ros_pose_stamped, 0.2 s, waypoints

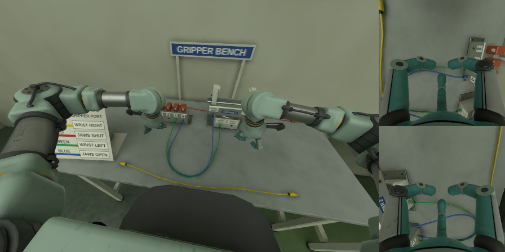R 489 -204 163, 18 -24 -95, -79 54 -29, 27, tips 0 -22 132, 19 11 132, -19 10 133. L 502 257 164, 30 29 -91, 75 52 41, 27, tips 0 21 133, 18 -11 133, -19 -11 133. Base. Camera 106 13 624, 68 10 -73, 15 -99 0
right_pose: {position: {x: 0.4893, y: -0.2043, z: 0.1628}, orientation: {x: -0.456, y: 0.877, z: -0.150, w: 0.025}}
right_gripper: {position: 0.0272}
right_thumb: {thumb_x: 0.0000, thumb_y: -0.0217, thumb_z: 0.1323}
right_index: {index_x: 0.0188, index_y: 0.0105, index_z: 0.1323}
right_middle: {middle_x: -0.0188, middle_y: 0.0104, middle_z: 0.1326}
left_pose: {position: {x: 0.5016, y: 0.2571, z: 0.1640}, orientation: {x: 0.448, y: 0.869, z: 0.201, w: 0.067}}
left_gripper: {position: 0.0269}
left_thumb: {thumb_x: 0.0000, thumb_y: 0.0214, thumb_z: 0.1328}
left_index: {index_x: 0.0183, index_y: -0.0107, index_z: 0.1325}
left_middle: {middle_x: -0.0186, middle_y: -0.0111, middle_z: 0.1328}
base: {forward: 0.0000, left: 0.0000, turn_left: 0.000}

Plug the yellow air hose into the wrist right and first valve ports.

right_pose: {position: {x: 0.4475, y: -0.2424, z: 0.1443}, orientation: {x: -0.357, y: 0.914, z: -0.193, w: 0.022}}
right_gripper: {position: 0.0273}
right_thumb: {thumb_x: 0.0000, thumb_y: -0.0217, thumb_z: 0.1322}
right_index: {index_x: 0.0190, index_y: 0.0105, index_z: 0.1322}
right_middle: {middle_x: -0.0189, middle_y: 0.0104, middle_z: 0.1326}
left_pose: {position: {x: 0.4640, y: 0.2776, z: 0.1456}, orientation: {x: 0.348, y: 0.907, z: 0.229, w: 0.055}}
left_gripper: {position: 0.0270}
left_index: {index_x: 0.0188, index_y: -0.0103, index_z: 0.1325}
left_middle: {middle_x: -0.0187, middle_y: -0.0112, middle_z: 0.1327}
base: {forward: 0.0002, left: 0.0000, turn_left: 0.000}
